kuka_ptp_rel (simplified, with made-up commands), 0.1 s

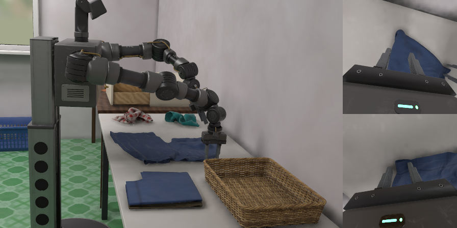R joints 82 -10 -143 22 -57 43 46, 676 -136 21, -2 -1 -100, -100 -5 2, 42. L joints 98 11 -117 77 -60 -11 -17, 684 134 129, 42 4 -91, 11 -99 0, 48. Torso joints 711. Base. Camera 246 -1867 666, 12 96 -24, 99 -11 6

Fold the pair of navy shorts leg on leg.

R: PTP_REL {A1 -0.35, A2 -0.07, A3 -1.02, A4 -0.30, A5 0.91, A6 0.95, A7 0.68}
R: GRIP(37.1)
L: PTP_REL {A1 -0.04, A2 -0.07, A3 -0.02, A4 -0.16, A5 0.02, A6 0.06, A7 -0.07}
